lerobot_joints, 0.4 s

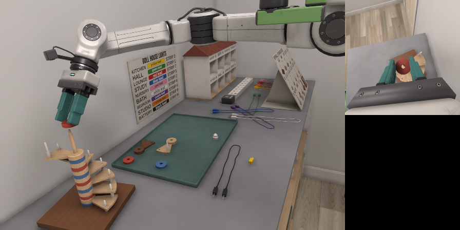R joints 18 91 -94 67 -60 60 -49, 899 316 286, 1 60 -80, 100 -1 0, 38. Torso joints 406. Base. Camera 351 672 509, 51 -77 -38, -85 -51 -10
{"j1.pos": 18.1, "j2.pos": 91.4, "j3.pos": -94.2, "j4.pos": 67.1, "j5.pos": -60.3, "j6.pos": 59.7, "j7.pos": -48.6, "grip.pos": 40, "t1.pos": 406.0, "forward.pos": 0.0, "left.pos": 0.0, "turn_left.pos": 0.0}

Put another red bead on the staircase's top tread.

{"j1.pos": 16.9, "j2.pos": 91.1, "j3.pos": -94.3, "j4.pos": 65.4, "j5.pos": -60.2, "j6.pos": 59.9, "j7.pos": -49.0, "grip.pos": 32, "t1.pos": 406.0, "forward.pos": 0.2, "left.pos": -0.2, "turn_left.pos": 0.0}
